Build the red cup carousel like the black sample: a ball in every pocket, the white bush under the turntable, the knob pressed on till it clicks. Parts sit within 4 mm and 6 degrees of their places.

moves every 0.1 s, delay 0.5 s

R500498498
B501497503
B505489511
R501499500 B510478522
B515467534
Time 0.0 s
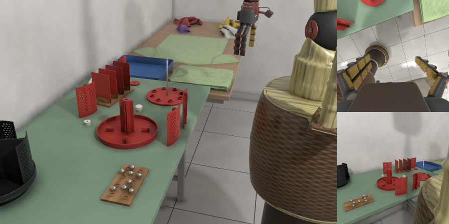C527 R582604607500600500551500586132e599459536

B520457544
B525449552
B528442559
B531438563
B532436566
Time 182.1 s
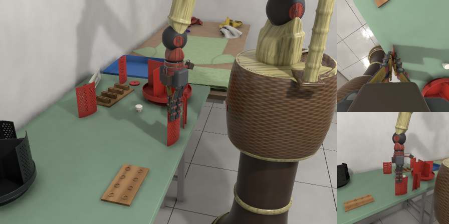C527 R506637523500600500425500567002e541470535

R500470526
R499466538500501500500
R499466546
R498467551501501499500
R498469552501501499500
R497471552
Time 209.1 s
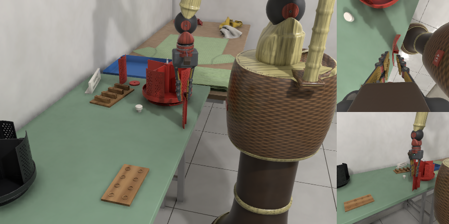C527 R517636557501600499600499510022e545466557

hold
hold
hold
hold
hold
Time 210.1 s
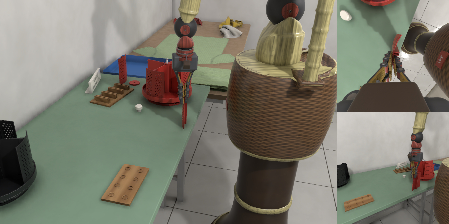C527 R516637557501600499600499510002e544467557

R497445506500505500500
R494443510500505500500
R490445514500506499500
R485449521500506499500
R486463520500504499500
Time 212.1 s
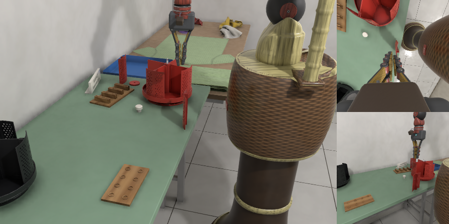C527 R515605567501600499599499488008e572449559

R503514501501504501500
hold
hold
R501499500
hold
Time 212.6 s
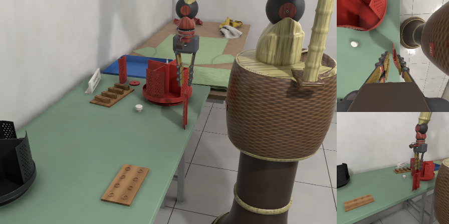C527 R518626568501600500596499471022e555459563

hold
hold
R501503501
R501509501499500500500
R501518501
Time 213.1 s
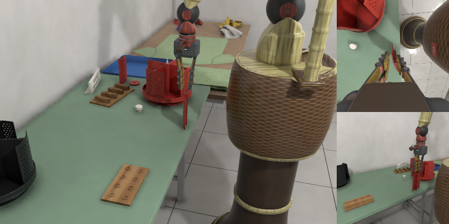C527 R518627567500600500595500470022e554460563

R499522501500500500478
R500520501
R501514500500500501500
hold
R502501501
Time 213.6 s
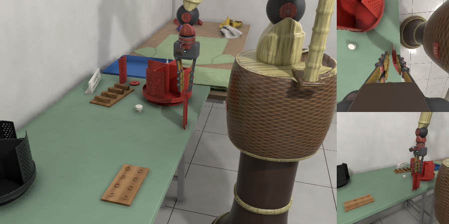C527 R518631568501600499595499470022e550462564

hold
R501499501
hold
hold
hold
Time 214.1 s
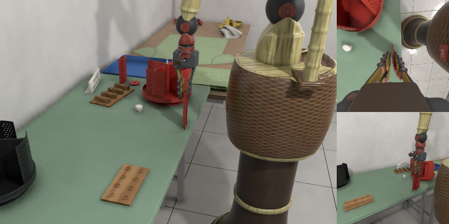C527 R518637568500600499595500470006e545467564

hold
R501492500
R501484500500501500500
R500470501500502500500
R500458503500504500500
R498446505500506500500
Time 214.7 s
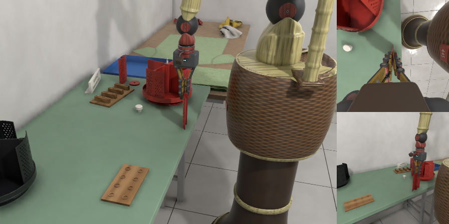C527 R518637568500600499595500470002e545467565

R497441508500507500500
R493440513500507499500
R489443518500506499500
R482449527500506499500
R477457535500507499500
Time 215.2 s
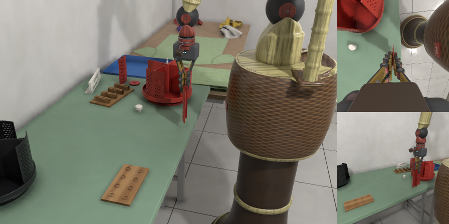C527 R518622568500600500594500465002e559457562

R473470543500507499500
R469481549500507500500
R469491553501507500500
R470494554501507500500
R473495555501506500500
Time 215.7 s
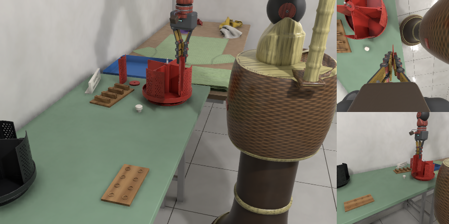C527 R512598576500600499590500456002e576447562

R475494556501506501500
R477495557501507501500
R479495557501507501500
R480496557501507500500
R482497555501506500500
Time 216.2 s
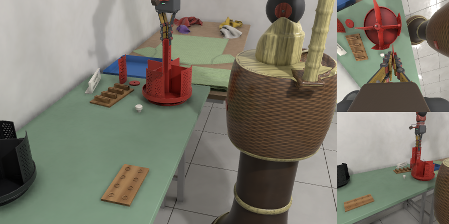C527 R495590603501600498583498444002e565450572

R485498550502506500500
R488500542502505501500
R491504531501504501500
R494507521501503501500
R497509511
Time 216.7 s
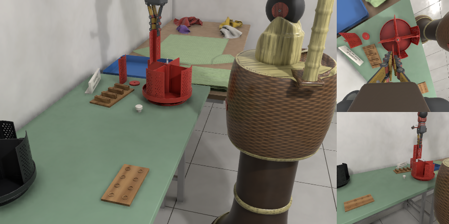C527 R484589632501600498576498435002e555457587

R500507503
R501503499
hold
hold
hold
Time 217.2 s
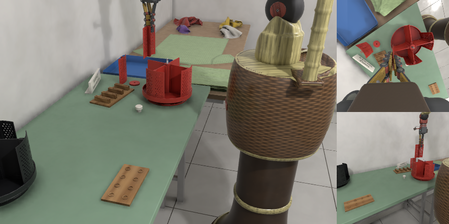C527 R480591647500600499572499431002e549463595

hold
hold
R501498498
R501498497
hold
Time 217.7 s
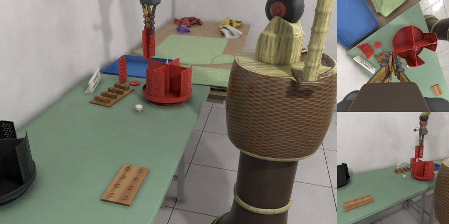C527 R480593647500600499572500431002e549464596

hold
hold
R501499498
R501500497
hold
hold
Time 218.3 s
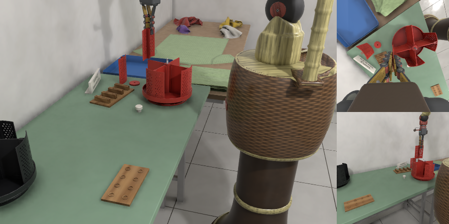C527 R479593646500600499572500431002e549464595

hold
R502506498
R502515498
R502525498
R503535498
R502551496
R501556497
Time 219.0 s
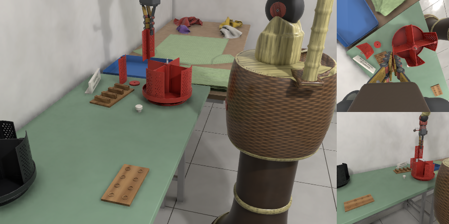C527 R479594646500600500572500431002e549464595

R500543499
R504533498
R504523498
R504516498
R501508499
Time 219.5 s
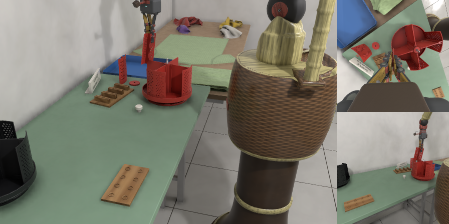C527 R480609646501600499572499431002e542472600

R501503499
hold
hold
hold
R502504500504501494500
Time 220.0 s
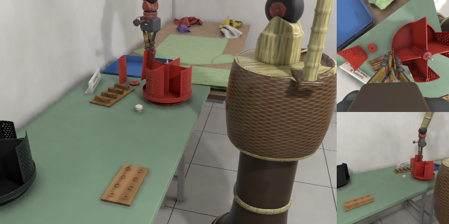C527 R480624646500600499572500430002e538478604

R503510502508502488500
R502510501508502490500
R501503499504501495500
hold
hold
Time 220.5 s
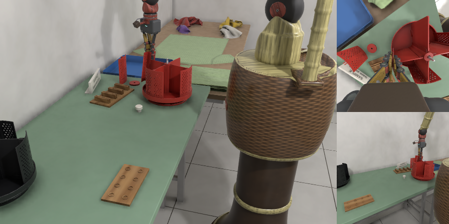C527 R480625646502600501572499430002e537479603

R502498499
hold
hold
R501507499
R501514499
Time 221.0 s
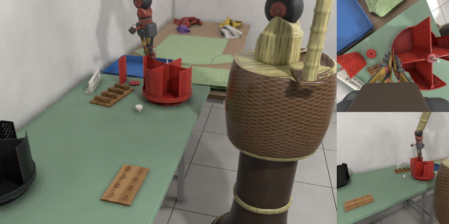C527 R480628647511599508570498429002e533482602

R502514499
R502507499
hold
R502501498
hold
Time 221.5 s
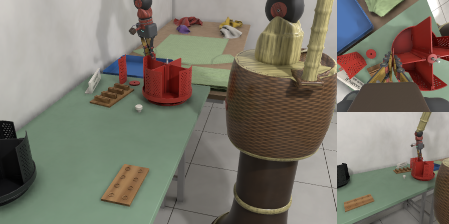C527 R480632647511599508570498429002e532484603

hold
hold
R502500499500500500510
hold
hold
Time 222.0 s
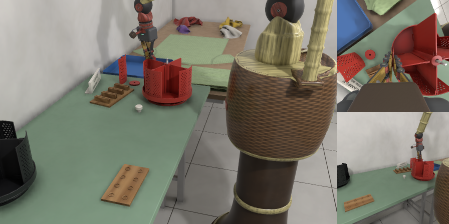C527 R480633647511599508570498429002e531485603

hold
hold
hold
hold
hold
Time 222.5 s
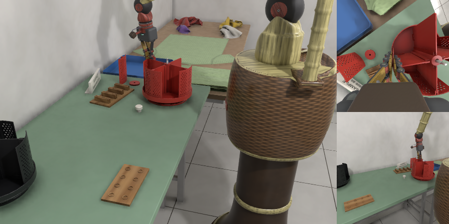C527 R480633647511599508570498429006e531486603

R501495499
R501490499
R501481499
R501471499
R497465500500499500506
R491464503499498501500
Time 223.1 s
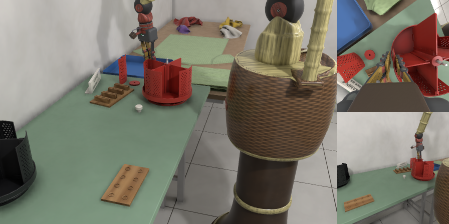C527 R480633647511599508570498429016e531486603

R479473508498496502500
R463487517498494503500
R452501522497493503500
R448509523497492503500
R450511522497492504500
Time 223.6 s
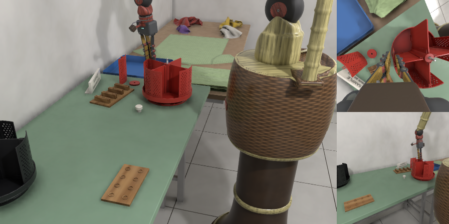C527 R479620647510599508571498430016e535478600

R453511520497492504500
R460511517497493504500
R467511514498494504500
R477510510499496503500
R487508506500497502500
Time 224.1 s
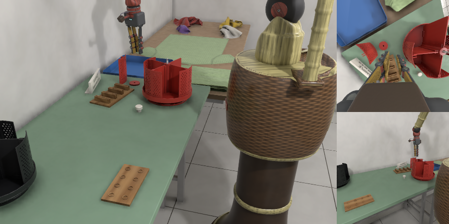C527 R458619656506600504578498438022e526491607

R494505502
hold
R501498499500500501500
R502498499
hold
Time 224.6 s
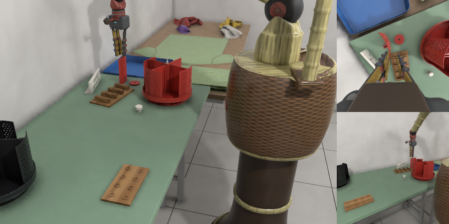C527 R441625664502600499584498446022e518507613

hold
hold
R501503498
R501508498
R502517499
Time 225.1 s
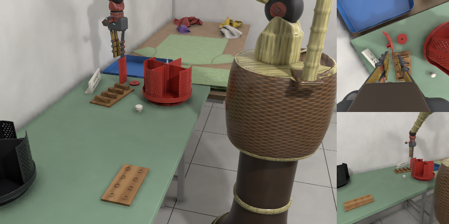C527 R440627665501600499585499447022e518508613

R501521500500501500478
R502520499
R501513499
R502505498
hold
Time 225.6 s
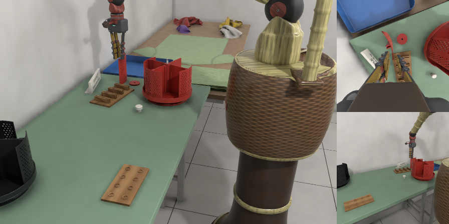C527 R440630665501600499585499447022e517511614

hold
hold
hold
hold
hold
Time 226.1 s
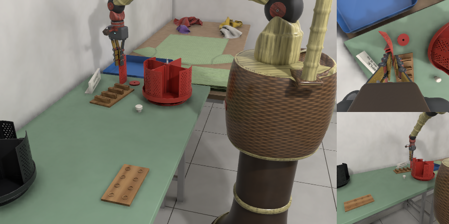C527 R440637665501600499584499446004e516515615

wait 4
R501497499
hold
hold
hold
R503492498500499501500
R507486498500497501500
R518478497501493500500
R531475496500488499500
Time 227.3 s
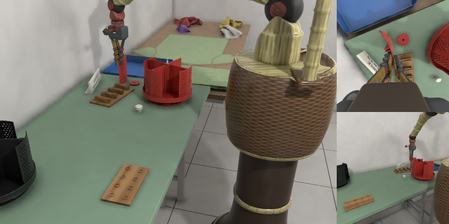C527 R440637665501600499584499446003e516515615

R542471495500484500500
R549468495500482500500
R553468494500480499500
R553469494500480499500
R553471494499480498500
R553471495499480498500
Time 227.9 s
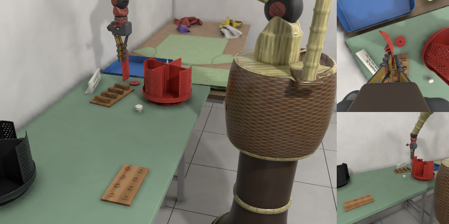C527 R450628664500600500591500459003e523500613

R554471495500480499500
R554470494500480499500
R555470493500480499500
R554470492500480499500
R553470490499480499500
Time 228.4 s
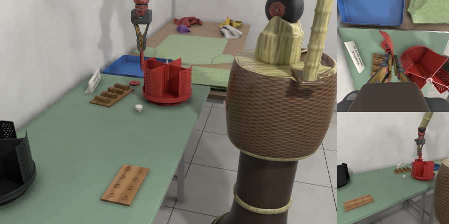C527 R474615662500600500599500489003e540479609

R552470488499480498500
R549471484500481498500
R544474479500482499500
R533480472500484499500
R521486469499486499500
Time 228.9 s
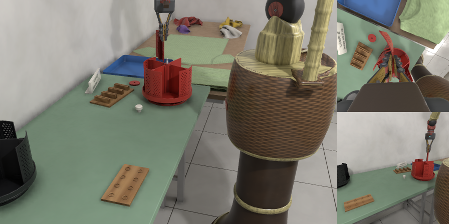C527 R503600658499600500596501527003e559462601

R511497473499489499500
R505505481499492499500
R503510490
R502508496
hold
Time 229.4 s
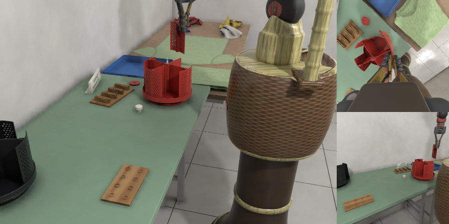C527 R521590649499600500586500552003e574452587

hold
hold
hold
hold
hold
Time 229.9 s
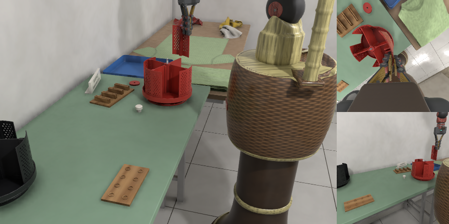C527 R523593643501600499580500559003e574452587

hold
R500499500
hold
hold
hold
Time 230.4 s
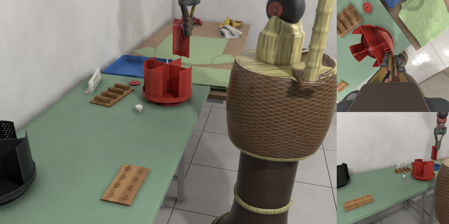C527 R523593642501600499580500559003e574452586

R502501499500499501500
R502503499
R502502499500499501500
hold
hold
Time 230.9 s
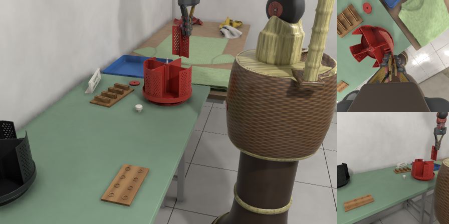C527 R523593643501600499580500559003e574452587

hold
hold
R501502499
R501506499
R502505499
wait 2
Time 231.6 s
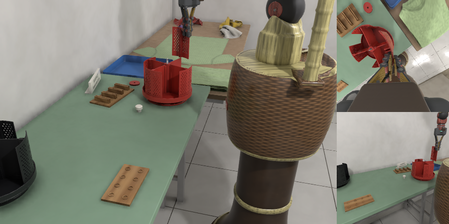C527 R523594643500600499580501560003e574452587

Re495499504
hold
hold
hold
R501503499
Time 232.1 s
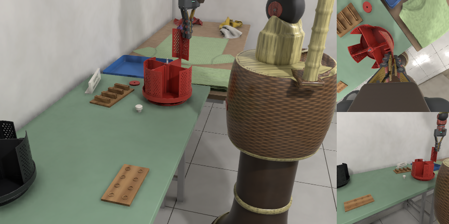C527 R523596643499600499580501560003e573453588

R501509499
R501518499
R501526499
R501537499
R501543499
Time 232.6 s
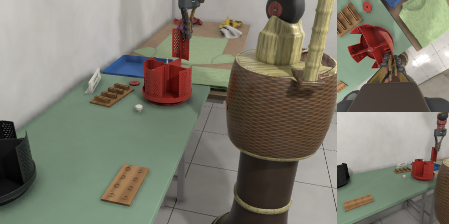C527 R523596643500600499580501560003e572453589

R501541499
R502535498
R502525498
R502517498
R501507499
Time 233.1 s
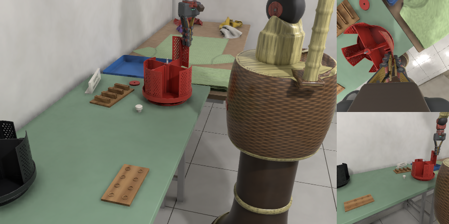C527 R523610643500600499580501560003e566460597

hold
hold
hold
R501499498
hold
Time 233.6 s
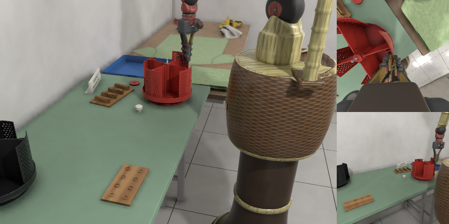C527 R523625643500600499580501560003e560467603

hold
hold
hold
hold
R501505499
R501512499
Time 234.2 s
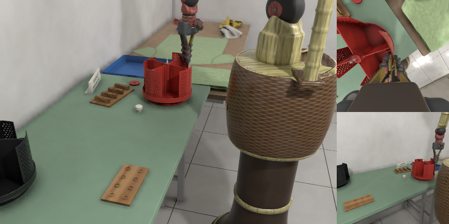C527 R523625643499600499580501560003e560467603

R501513499
R501507499
hold
hold
hold
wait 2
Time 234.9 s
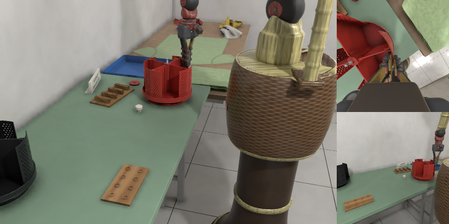C527 R523630643500600499580501560003e558470605

R497499504500494500500
R495499507500489500500
R495499506500491500500
R498499502
hold
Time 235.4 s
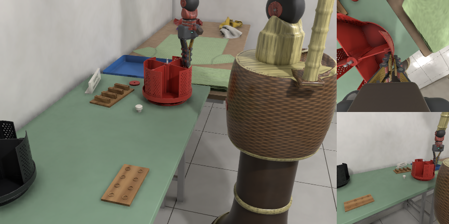C527 R523630643500600499579501561003e558470605

R501499499
hold
R501499499500500500510
hold
hold
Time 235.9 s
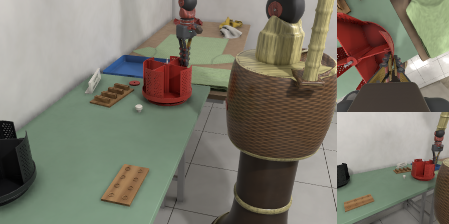C527 R521630645500600499573501568003e557471606

hold
R501498499
hold
R502495499
R502489499
R500480499501500500540
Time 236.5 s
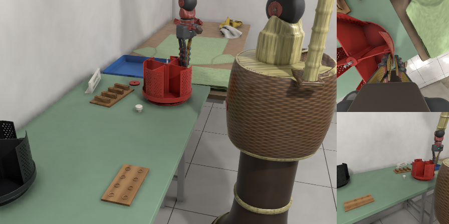C527 R521630645500600499573501568016e557471606

R499471499501500500540
R490470505500500500540
R474476515500501500540
R458486524500501500540
R450493527500501500540
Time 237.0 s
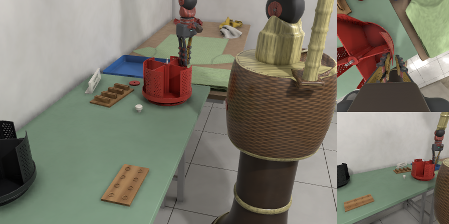C527 R521627645500600499573501568016e559468604

R448495526500501500538
R448495523500501500500
R448495519500501501500
R447495516
R446497513501501501500
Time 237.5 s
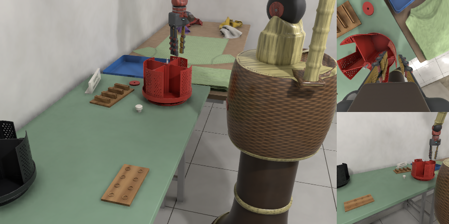C527 R504617655500600500574500567048e555469605

R445501511501502501500
R449512508
R457528506500501501500
R469543503500501501500
R479551502501501501500
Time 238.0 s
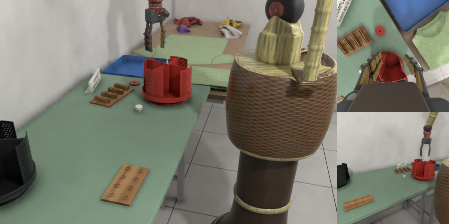C527 R480616663501600499575500566072e541480610

R488554501501501501500
R494554500501501501500
R498550500
R500542499501501501500
R501531499
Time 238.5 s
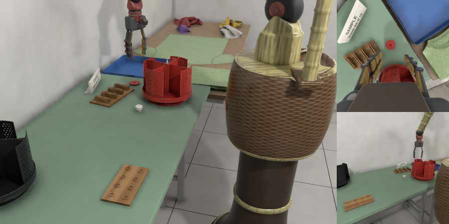C527 R459631667501600499577500564072e526500615

R502520499
R501509499
R502502499
R501499499
hold
